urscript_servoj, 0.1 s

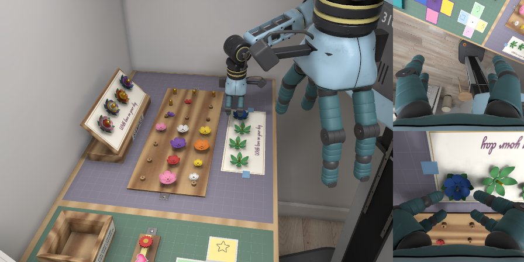R joints -54 47 22 123 -133 75 121, 226 -413 20, 0 -1 -100, 35 94 -1, 44, tips 19 -30 114, 19 30 114, -19 28 113, -19 -28 113. L joints 140 63 -105 124 -54 103 -28, 330 220 440, 0 0 -100, 0 -100 0, 112, tips 19 66 131, 19 -66 131, -19 -66 131, -19 66 131. Torso joints 787. Base. Camera 534 523 715, -15 -77 -62, -98 20 -2
servoj([-0.9408, 0.8127, 0.3916, 2.1444, -2.3271, 1.3016, 2.1105]) # right
rq_move(155) # right
set_thumb([0.019, -0.030, 0.114]) # right
set_index([0.019, 0.030, 0.114]) # right
set_middle([-0.019, 0.028, 0.113]) # right
set_ring([-0.019, -0.028, 0.113]) # right
servoj([2.4433, 1.1010, -1.8263, 2.1651, -0.9510, 1.7924, -0.4872]) # left
rq_move(0) # left
set_thumb([0.019, 0.066, 0.131]) # left
set_index([0.019, -0.066, 0.131]) # left
set_middle([-0.019, -0.066, 0.131]) # left
set_ring([-0.019, 0.066, 0.131]) # left
set_torso([0.787])
set_base([0.000, 0.000, 0.0000])

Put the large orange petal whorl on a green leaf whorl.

servoj([-0.7965, 0.8699, 0.2815, 2.1600, -2.3331, 1.3777, 2.2086]) # right
rq_move(162) # right
set_thumb([0.019, -0.028, 0.113]) # right
set_index([0.019, 0.027, 0.113]) # right
set_middle([-0.019, 0.025, 0.112]) # right
set_ring([-0.019, -0.026, 0.112]) # right
servoj([2.4427, 1.1002, -1.8267, 2.1638, -0.9515, 1.7922, -0.4880]) # left
